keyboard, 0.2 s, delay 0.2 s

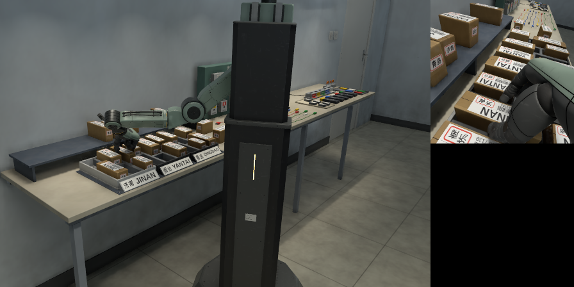R -428 663 1742, -32 90 29, 66 -1 76, 25, tips 19 26 149, 19 86 150, 8 54 76, -13 52 68. Base. Camera 666, 1 34 94, 100 -3 0

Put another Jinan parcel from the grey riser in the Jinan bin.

> d1 r10 z2 thumb 0 -1 0 index 0 1 0
